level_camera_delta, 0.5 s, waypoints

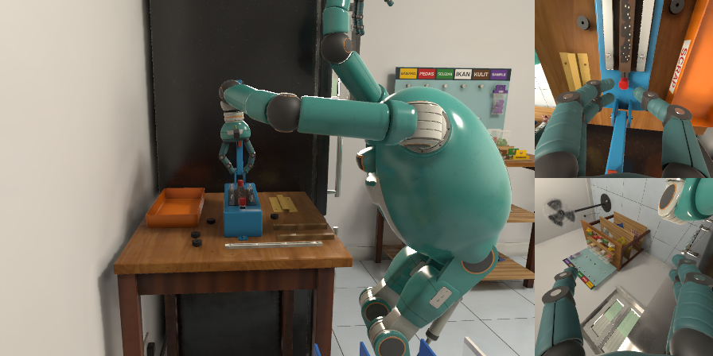R 363 -243 1476, 52 71 47, -72 66 -21, 126, tips 0 -75 146, 12 74 147, -12 74 147. L -87 245 1250, 9 100 0, -99 9 -8, 26, tips 0 22 146, 12 -21 147, -12 -21 147. Base. Camera 381, 0 21 98, 100 -1 0

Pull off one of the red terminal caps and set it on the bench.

R500500500t500500500 L502500505500499500499t500500500i500500500m500500500 B500500500
